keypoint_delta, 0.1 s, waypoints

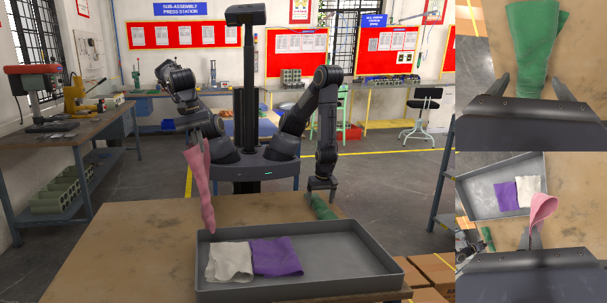R -97 293 910, 21 97 -11, -98 21 -2, 3. L 390 628 1157, -1 100 10, -100 0 -9, 90. Base. Camera 665, -1 32 95, 100 3 0

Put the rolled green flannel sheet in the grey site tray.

R500500500497501500506499500 L500515501501501500501501500 B500500500
